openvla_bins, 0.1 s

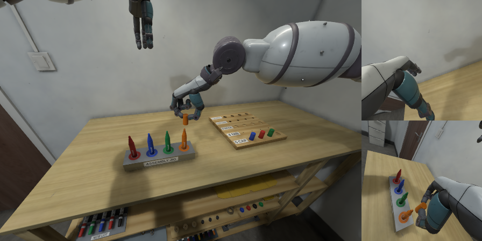R 19 -9 480, 0 86 51, -87 -25 43, 7, tips 24 37 133, 27 73 135, 9 56 78. L -136 -298 469, 0 86 52, 41 47 -78, 119, tips 22 14 152, 30 -130 154, 6 -130 154. Base. Camera 1262, 0 -86 -52

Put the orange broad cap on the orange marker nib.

127 130 127 128 128 128 0 128 128 128 128 128 128 128 128 128 128 128 128 128 128 128 255 128 128 128 128 128 128 128 128 128 128 128 128
